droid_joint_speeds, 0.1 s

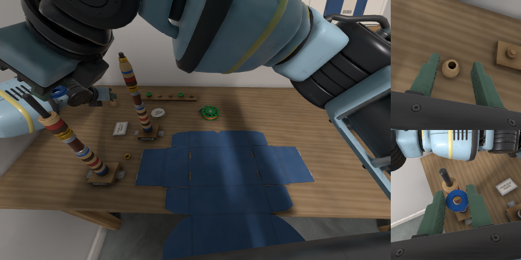R joints 129 2 -70 97 78 -66 -150, 443 199 1125, 26 71 -65, 94 -35 0, 29. L joints 115 39 -98 66 58 -35 -136, 789 317 862, 76 -4 -64, -6 -100 -1, 43. Torso joints 361. Base. Head -6 49. Camera 208 -8 1259, 66 -7 -75, -10 -99 0

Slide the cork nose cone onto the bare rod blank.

[0.03, -0.02, -0.03, -0.03, 0.04, 0.08, -0.01, 0.77, 0.00, -0.02, 0.00, -0.02, 0.01, 0.00, -0.01, 0.61, -0.001, 0.000, 0.000, 0.00, 0.00, 0.00]
